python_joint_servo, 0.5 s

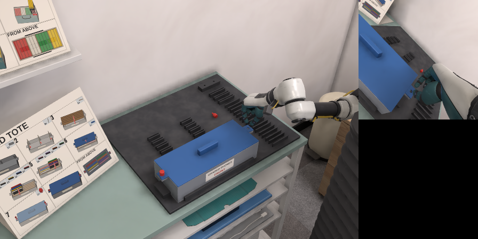R joints -15 15 125 -21 -87 59, 330 -373 130, 6 -7 -100, 57 -81 9, 0, tips 13 37 123, 17 57 125, 7 43 73, -10 40 65, -21 39 58. Torso joints 435. Base. Camera 839 608 1106, -19 -72 -67, -97 26 -1
arm.servo_j([-0.259, 0.269, 2.177, -0.374, -1.523, 1.026])
arm.gripper.move(0.000)
arm.move_thumb(0.013, 0.037, 0.123)
arm.move_index(0.017, 0.057, 0.125)
arm.move_middle(0.007, 0.043, 0.073)
arm.move_ring(-0.010, 0.040, 0.065)
arm.move_little(-0.021, 0.039, 0.058)
torso.move(0.435)
base.move(0.000, 0.000, 0.000)

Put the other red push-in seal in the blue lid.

arm.servo_j([-0.262, 0.306, 2.145, -0.369, -1.467, 0.986])
arm.gripper.move(0.003)
arm.move_thumb(0.015, 0.034, 0.125)
arm.move_index(0.015, 0.060, 0.126)
arm.move_middle(0.007, 0.044, 0.074)
arm.move_ring(-0.010, 0.040, 0.066)
arm.move_little(-0.021, 0.040, 0.059)
